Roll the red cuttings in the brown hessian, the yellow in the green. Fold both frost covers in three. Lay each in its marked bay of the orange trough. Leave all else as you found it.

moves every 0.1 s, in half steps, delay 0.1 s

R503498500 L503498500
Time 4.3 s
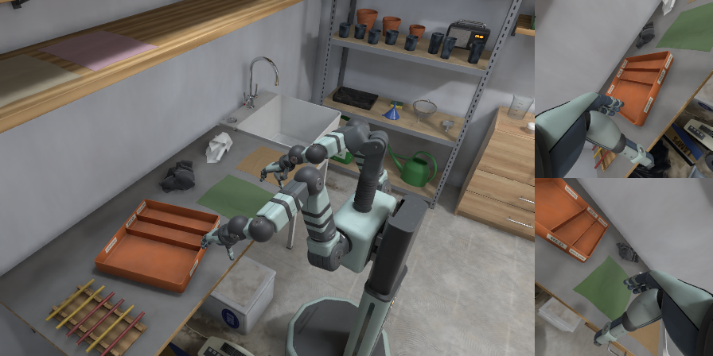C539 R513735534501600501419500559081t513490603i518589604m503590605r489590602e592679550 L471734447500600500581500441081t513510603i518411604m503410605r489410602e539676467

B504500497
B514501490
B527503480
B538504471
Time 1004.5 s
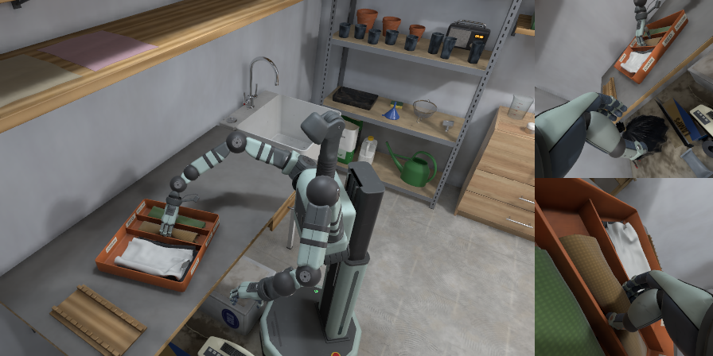C539 R410791519481598502486499401038t512514604i517564605m504564605r489565602e478710571 L495755414490599503594510467060t512497604i518425605m503424605r489424602e546665442

R501486496m500510501
R503488497t500497500i500503500m499511500r500503500
R503490500t499500500m499506500
R503490500t500499500i500503500m499505500r500503500
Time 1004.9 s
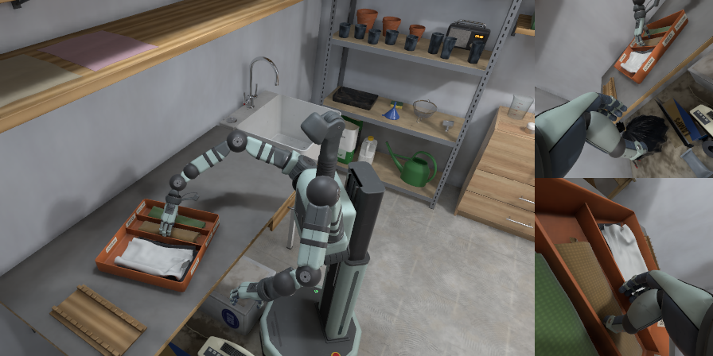C539 R410788519481598502487499401047t513510604i518567605m503572605r490567602e478709570 L495755414490599503594510467060t512497604i518425605m503424605r489424602e546665442

R501488499m500503500
R501488499t500498500i500503500m500503500r500503500
R501488501m500498500
R503488503t500497500i500503500r500503500
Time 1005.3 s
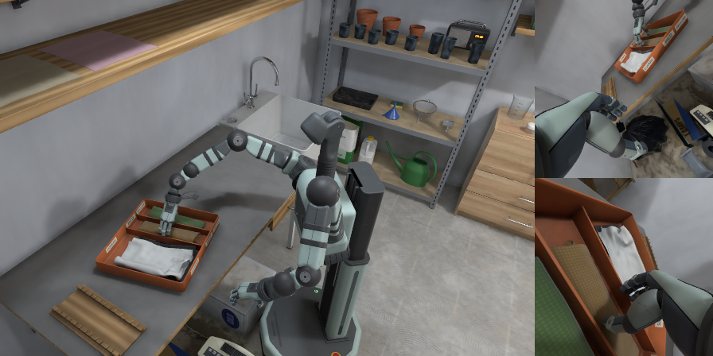C539 R410786518481598502487500401052t513509604i518570605m503576605r490570602e479708570 L495755414490599503594510467060t512497604i518425605m503424605r489424602e546665442

R503486503t500498500m500497500
R503486500t500497500i500503500m500499500r500503500
R503486500
R503486500t500497500i500503500m500502500r500503500
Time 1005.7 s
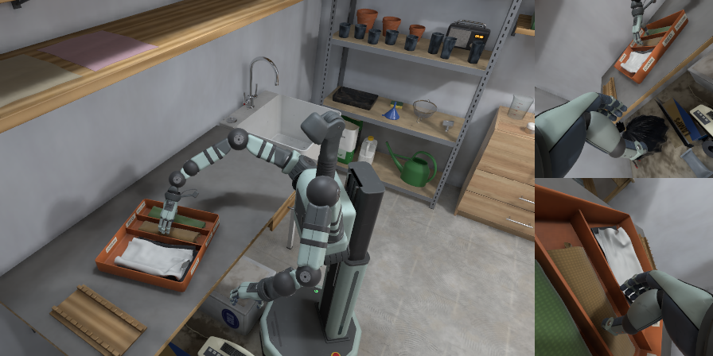C539 R410783519481598502487500401055t513506604i518573605m503573605r489573602e479706571 L495755414490599503594510467060t512497604i518425605m503424605r489424602e547665442

R503484500
R503482500t500497500i500503500m500503500r500503500
R503478500
R501474501t500497500i500502500m501502500r500503500
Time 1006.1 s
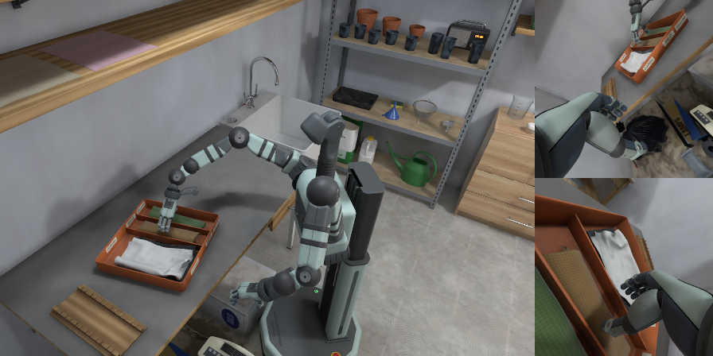C539 R410780518481598502487500401060t513503604i518576605m503576605r489576602e480705571 L495755414490599503594510467060t512497604i518425605m503424605r489424602e546665442

R501466501i500502500m501502500
R504460501t500497500i500503500m500503500r500503500
R504458501i500502500m500502500
R503462500m500502500
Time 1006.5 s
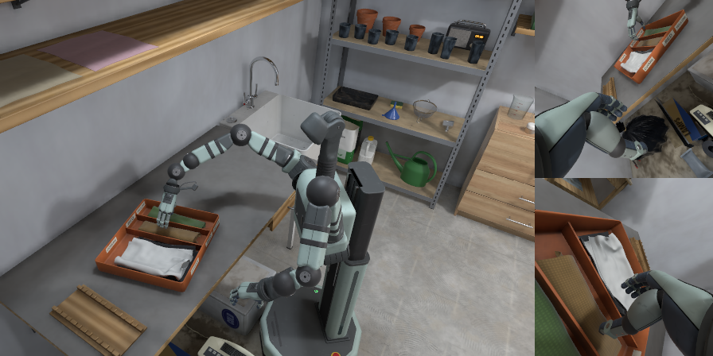C539 R410773519481598502486500401066t513500604i518579605m503578605r489579602e482702571 L495755414490599503594510467060t512497604i518425605m503424605r489424602e546665442

R501470501i500501500
R501480501
hold
hold
